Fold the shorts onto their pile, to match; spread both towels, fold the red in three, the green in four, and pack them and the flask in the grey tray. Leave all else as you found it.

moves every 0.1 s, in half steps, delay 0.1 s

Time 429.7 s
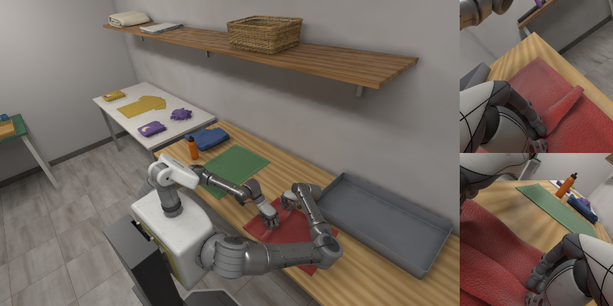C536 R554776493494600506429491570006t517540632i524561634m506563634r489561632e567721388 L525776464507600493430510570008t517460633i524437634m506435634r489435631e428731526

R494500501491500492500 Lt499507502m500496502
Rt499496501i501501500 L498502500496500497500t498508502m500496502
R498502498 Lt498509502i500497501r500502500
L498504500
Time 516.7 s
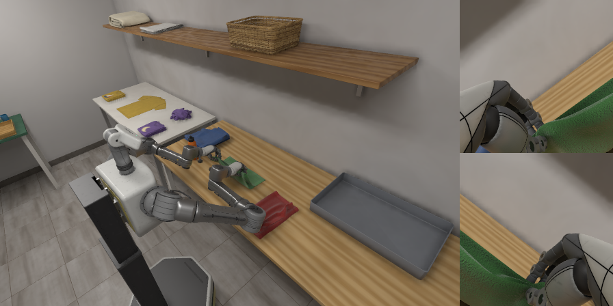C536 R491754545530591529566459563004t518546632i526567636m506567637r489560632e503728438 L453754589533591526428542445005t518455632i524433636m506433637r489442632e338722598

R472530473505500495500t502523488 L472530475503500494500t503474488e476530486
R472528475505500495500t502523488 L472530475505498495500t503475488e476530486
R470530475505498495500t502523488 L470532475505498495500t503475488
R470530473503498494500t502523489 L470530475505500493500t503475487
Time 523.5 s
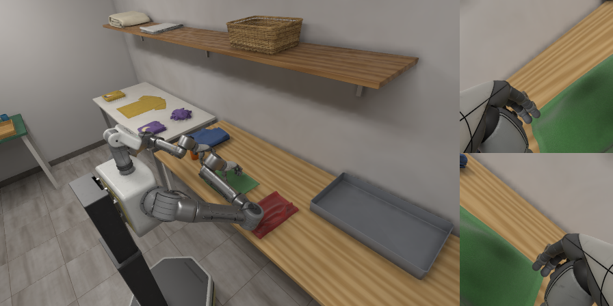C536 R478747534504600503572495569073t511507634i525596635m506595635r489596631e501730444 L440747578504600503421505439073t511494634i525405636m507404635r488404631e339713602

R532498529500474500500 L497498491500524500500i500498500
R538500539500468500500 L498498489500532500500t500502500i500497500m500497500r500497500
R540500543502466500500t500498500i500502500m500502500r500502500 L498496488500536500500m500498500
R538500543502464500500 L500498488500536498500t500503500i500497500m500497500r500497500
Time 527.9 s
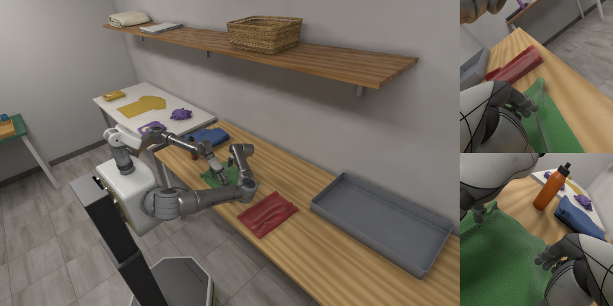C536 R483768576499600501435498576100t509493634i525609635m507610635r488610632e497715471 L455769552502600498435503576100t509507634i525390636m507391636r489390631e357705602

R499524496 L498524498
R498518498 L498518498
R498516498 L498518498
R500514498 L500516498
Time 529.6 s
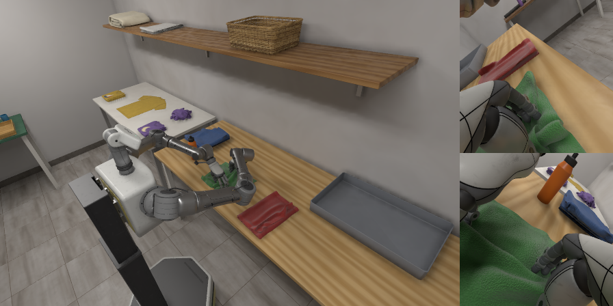C536 R483776576499600501435498576056t514523637i524591638m507598635r488603632e495719471 L455776552502600499435502576055t514477636i524408638m506402635r489397631e358710600

Rt500519493i500479496m500483499r500494500 L498506498t500482493i500520496m500520498r500506500
Rt498506496i500487497m500489499r500496500 Lt499495497i500512497m500513499r500503500
Rt498495500i500493498m500490500r500488500 Lt497509500i500504498m501507500r500508500
R500502498502500500500t496481502i500507500m500500501r500488500 Lt495526503i501488500m501492501r500506500
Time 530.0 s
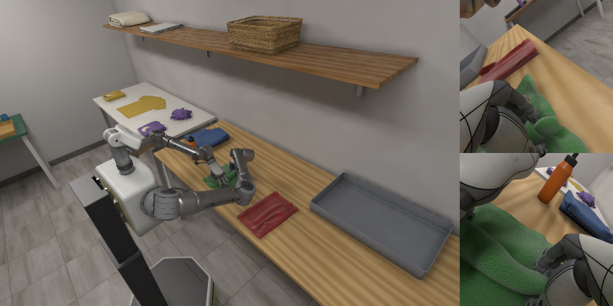C536 R483777576499600502435498576028t516536632i524576635m507584635r488597632e495719471 L455777552502600498435503576028t516464631i524422635m506417634r489402631e358710600

R501502496t497485502i501505500m500497500r500486500 Lt497515503i501497501m501502501r500515500
Rt497483501i501509500m500501500r500495500 Lt498514501i501495501m500500501r500508500
Ri501504501m500499500r500497500 Lt498510500i500497500r500504500
Rt498486500i500507500m500503500r500503500 L498504500498500500500t498514500i500492500m500498500r500496500
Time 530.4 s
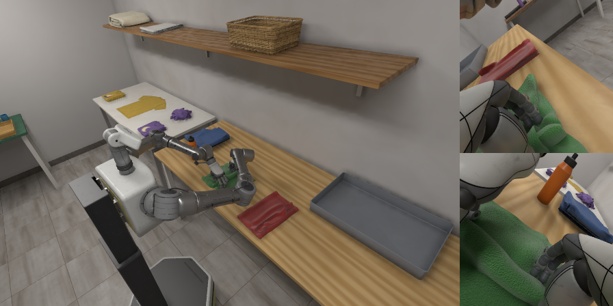C536 R483777576499600502435497576046t514521634i525583635m507583635r488584632e495719471 L455777551502600498435503576048t514480634i525417636m507414636r489415631e358710600

Ri500505500m500502500r500502500 Lt499509500i500495500m500501500r500499500
Rt498488500i500508500m500505500r500505500 Lt498510500i500493500m500498500r500497500
R500504498500500502500t499492500m500503500r500502500 Li500494500m500498500
Rt499493500i500506500m500503500r500503500
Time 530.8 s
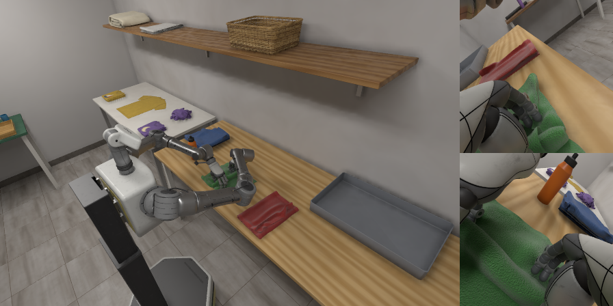C536 R483777576499600502435497576061t512510634i525589635m507586635r488587632e495719471 L455777552502600497435504576060t512489634i525412635m506412636r489412631e357710600

Rt500500501i499500500m500499500r500500499 Lt500501500i499500500m500501500r500501500
R501504496502500500500t500506500i500497500r500497500 Lt500496500i499502500r500503500
Rt501520499i499490500m500495500r500495500 Lt501483499i499509500m500506499r500505500
Rt502532495i499484498m500492498 Lt502471496i499516498m500509498
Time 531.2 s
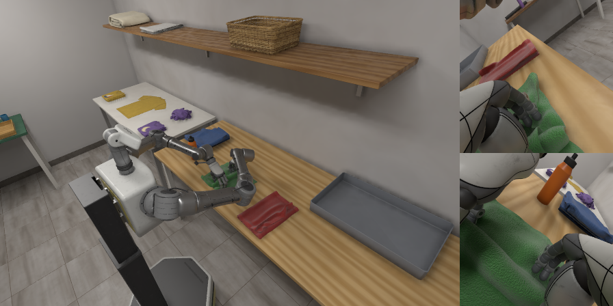C536 R483776576498600503435497576062t512510634i525590635m507587635r488586631e495719471 L455777552502600497435503576062t512490634i525411636m506412636r489413631e358710600

Rt503536493i499481498m500490498r500497500 L498504498498500500500t503465493i499519497m500511498r500504500
Rt502527493i499483497m500488498r500495500 Lt502472492i499519496m500512498r500506500
R498500498502500502500t499509498i500490499r500492500 Lt500488497i499512498m500509499r500509500
Rt498497502i500496500m500494501r500490500 Lt498500501i500506500m500506500r500510500
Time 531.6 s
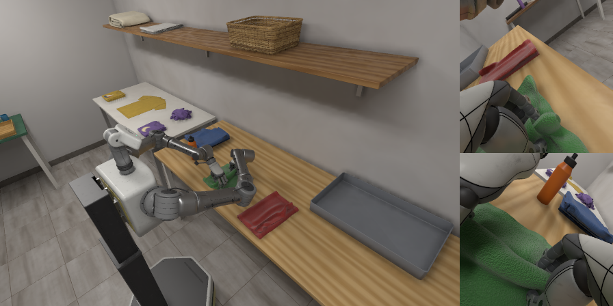C536 R483777576498600503435496576013t518544629i524571633m507574633r488581632e495720470 L455777552503600497435504576016t517459629i524428633m506424633r489420631e357711600

Rt498495502r500491500 L498500498500500498500t498504502i500503500r500508500
Rt497493503i500500501m500500501r500496500 Lt498506502i500501500m501502500r500503500
Rt497489503i501503501m500502501r500501500 L496502499498500500500t498509503i500498501m501500501r500498500
R500502498502500500500t497486503i501506501m500505501r500505500 Lt498511503i500495501m500498501r500495500
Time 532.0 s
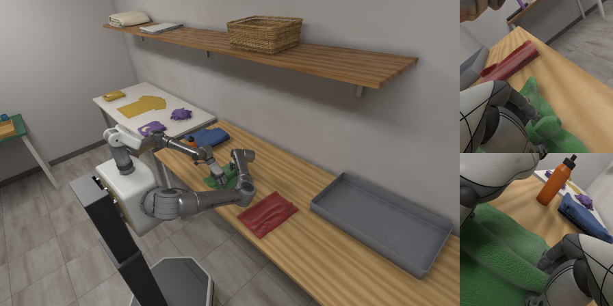C536 R483777576497600503435495576016t517538631i524570634m507572634r488572632e495720470 L455777552504600496435505576020t516464631i524429634m506426634r489428632e357711600

Rt498489503i501504501m500502501r500502500 Lt499508502i501497501m500500501r500498500
Rt498491502 L498504498500500500500t499502501i500499500r500502500
R501504496500500502500t499496502m500498500r500497500 Lt500495500i500503500m500502500r500506500
Rt500501500i500499500r500496500 L498504498498500500500t501486497i499508499m500504499
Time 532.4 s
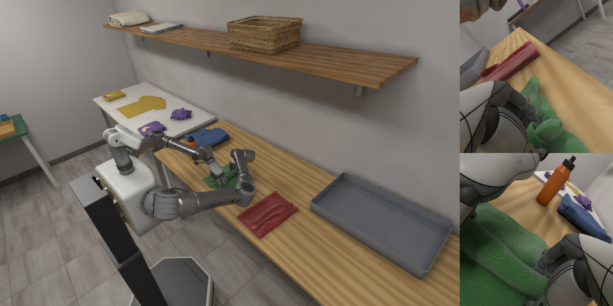C536 R483776576497600505435495576027t515531634i525574635m507574635r488574632e495720470 L455777552504600496435506576026t515469633i525427635m506425635r489426632e356711600

R501506496502500502500t501511498i499494499m500496499r500495500 L498504498498500498500t502477493i499513497m500507498
Rt502521494i499487497m500494498 L498506498498500498500t502474490i498516495m500509497r500502500
Rt503529489i498483495m500492497r500497500 L498504500t502477491i498515495m500509498r500503500
R500504498502500502500t502524490i499485495m500492497r500497500 L498504500498500500500t502479491i498515495m500508498
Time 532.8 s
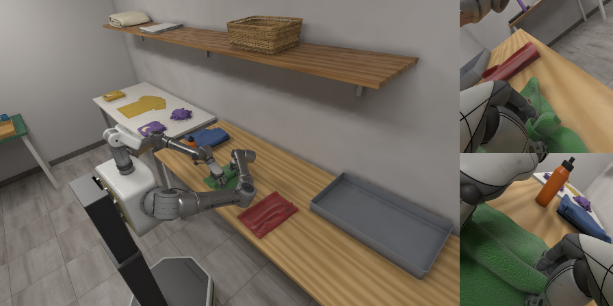C536 R483777576496600505435493576011t517541632i524568634m507569634r489569632e495721470 L455777552505600494435508576012t517458631i524432634m506429634r489431632e356712600

Rt501520492r500497500 L498504500498500500500t502479491m500508498
R501504496502500500500t501518493i499488496m499494499 L498504500498500500500t501480491r500502500
Rt501516494r500498500 Lt501482493i499514496
Rt500513495i498490497r500497499 Lt501483493i499513496r500503500
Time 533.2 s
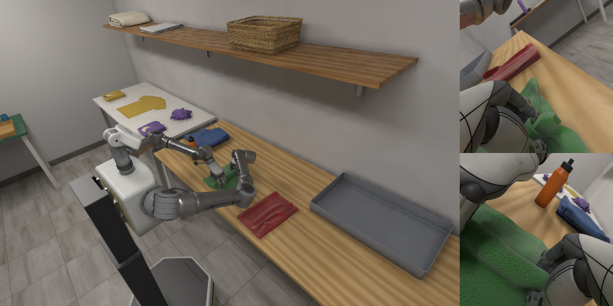C536 R483777576495600506435492575008t518544631i525567634m506568634r489567632e495721469 L455777552506600493435509576011t517458631i524432634m506429635r489432632e355712600

Rt501515494i498488497m500494498 Lt501481492i499515495m500509497
Rt502520491i498485495m500492497 Lt502478491i498516495m500510497
Rt502522490 Lt502478490
Rt502522490i498484494m500492497r500498500 Lt502477490i498517494
Rt502522490 Lt502477490m500510497r500502499
Rt502522490 L498504498t502477490
Rt502522490 Lt502477490
Rt502523490m499492498 Lt502477490r500502500
Rt502523490 Lt502477490
Rt502523489i498483494m499491497 Lt502477490
Rt502523489r500498500 Lt502477490i498517494
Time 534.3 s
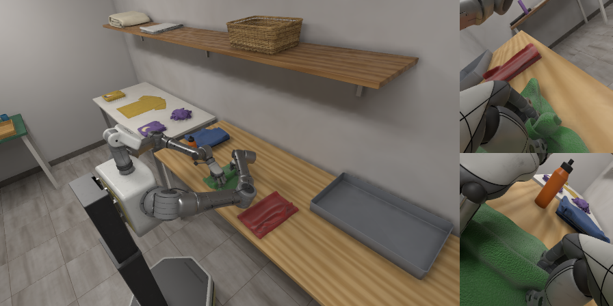C536 R483777576495600507435492575007t518544632i525567635m506567635r489564632e495721469 L455777552506600493435509575010t517458632i525433635m506430635r489434632e355712600

Rt502523489 Lt502477489
R498504498t502523489 Lt502476489
R498502498t502523489 L498502500t502476490r500502499
R498492498t502523489 L498492500t502476490
R500480498t502523489 L498480498t502476489
R498462498498500500500t502524489m500491497 L498462498502500500500t502476489i497518494m500511496r500503499
R498446498498500498500t502524489 L499448496504500503500t502476489
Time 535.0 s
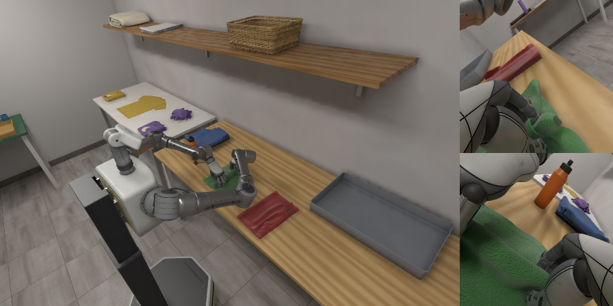C536 R483775576495600506435492575007t518544632i525566635m506566635r489563632e496721469 L455775552506600493435509575010t517458632i525433635m506430635r489435632e355711600

R498438498t502524489i498483494r500498499e511466506 L499440496t502476489
R498440498498500498500t502524489e511464508 L499440496t502475489
R500442498t502524489e509466509 L498442498t502475489i498518493
R500442500t502524489i497483494m500491497 L498442498t502475489
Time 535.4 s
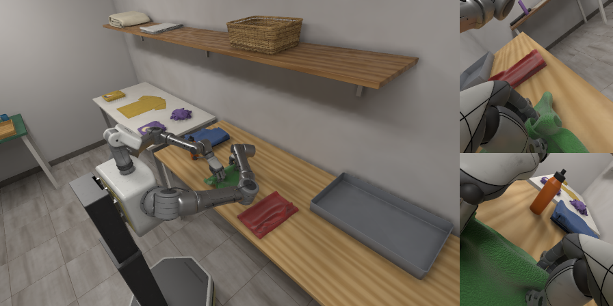C536 R483764576496600505435494576006t518543632i525566635m506566635r489563632e498714469 L455764552504600495435507576009t517458632i524433635m506431635r489436632e355705602

R500440500t502525489 L498440498502500502500t502475488m500511496r500502500e507462505
R498442498498500500500t502525489 L499442496t502475488e507460505
R500440498t502525488i498482493m500491496r500498500 L499442496t502475488
R500440498t503526488i498481493m499490496 L499442496t502475489
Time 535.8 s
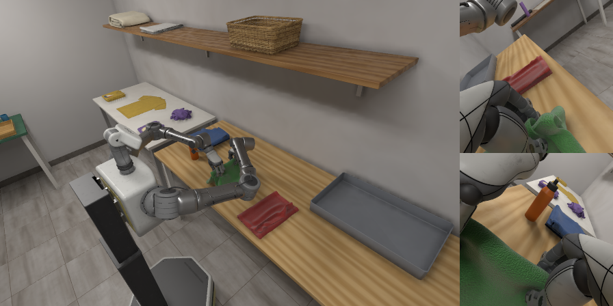C536 R483753576497600504435494576006t518543632i524566635m507566635r489563631e500708469 L455753552504600496435506576009t517458632i525433635m507431635r489436632e356697603

R500440500t503526488 L498440498t502475489
R500442498t503526488 L498442498t502475489
R500442498t503526488m500490496r500498500 L498442498t503474488
R498442498t503526488 L498446498t503474488
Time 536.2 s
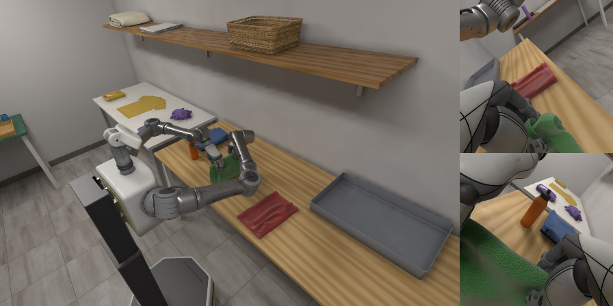C536 R483741576497600504435495576006t517543632i525566635m506565635r488562632e501702470 L455741552504600495435506576009t517458632i525433635m507431635r489436632e356690604

R498452498t503526488 L499452496t503474488
R498466498t503526488 L499466496t503474488
R500480498t503526488 L498480498t503474488
Rt503526488 Lt503474488
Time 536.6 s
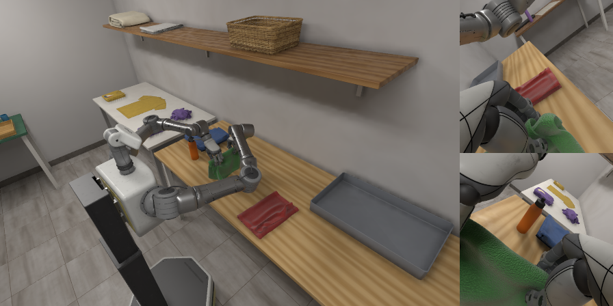C536 R483732576497600504435495576006t517543632i525566635m506565635r488561632e502697471 L454732552503600496435506576009t517458632i525433635m507431635r489436632e356686604

Rt503526488 Lt503474488
Rt503526488 Lt503474488
Rt503526488 Lt503474488
Rt503526488 Lt503474488
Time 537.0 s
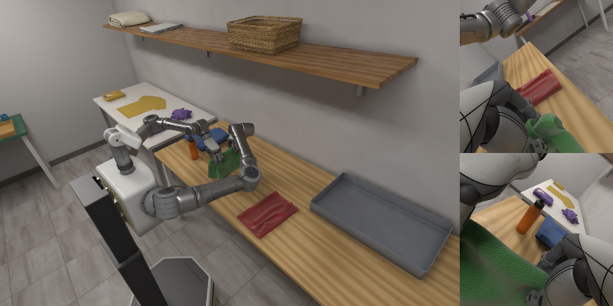C536 R483731576497600504435495576006t517543632i525566635m506565635r488561632e502697471 L454731552503600495435506576009t517458632i525433635m507431635r489436632e356685604

Rt503526488 Lt503474488
Rt503526488 Lt503474488
Rt503526488 Lt503474488
Rt503526488 Lt503474488
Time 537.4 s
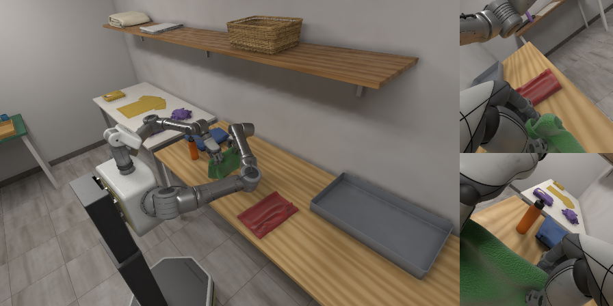C536 R483731576497600504435495576006t517543632i525566635m506565635r488561632e502697471 L454731552503600495435506576009t517458632i525433635m507431635r489436632e356685604

Rt503526488 Lt503474488
Rt503526488 Lt503474488
Rt503526488 Lt503474488
Rt503526488 Lt503474488
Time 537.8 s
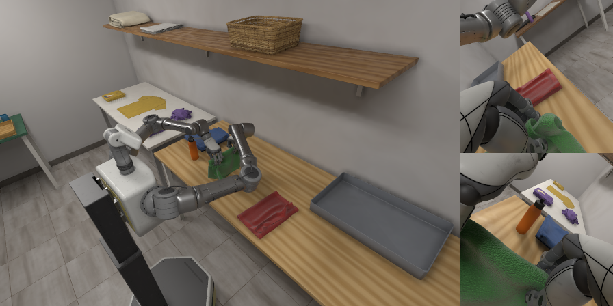C536 R483731576496600504435495576006t517543632i525566635m506565635r488561632e502697471 L454731552503600495435506576009t517458632i525433635m507431635r489436632e356685604

Rt503526488 Lt503474488
Rt503526488 Lt503474488
Rt503526488 Lt503474488
Rt503526488 Lt503474488
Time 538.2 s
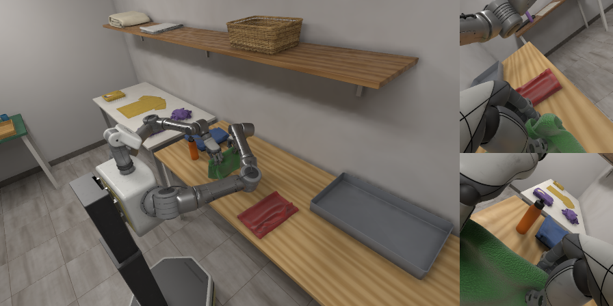C536 R483731576496600504435495576006t517543632i525566635m506565635r488561632e502697471 L454731552503600495435506576009t517458632i525433635m507431635r489436632e356685604

Rt503526488 Lt503474488
Rt503526488 Lt503474488
Rt503526488 Lt503474488
Rt503526488 Lt503474488
